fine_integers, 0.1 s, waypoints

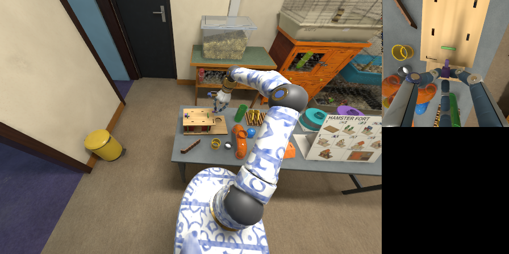R 595 24 173, -8 17 -98, 95 -28 -13, 16, tips 0 -15 147, 11 9 147, -17 10 146. Base. Camera 12 156 784, 58 4 -81, 7 -100 0
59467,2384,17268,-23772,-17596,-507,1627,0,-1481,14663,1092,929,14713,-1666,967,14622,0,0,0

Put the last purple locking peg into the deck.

59040,2755,14468,-24121,-17012,-472,201,0,-379,14126,-71,-569,13797,-1653,970,14626,8,-25,0
